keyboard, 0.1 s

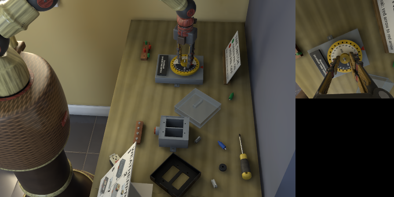R 109 1118 1229, 1 100 -1, 89 -1 -46, 34. Base. Camera 2055, -4 74 67, 100 5 0

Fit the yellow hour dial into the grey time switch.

> z14
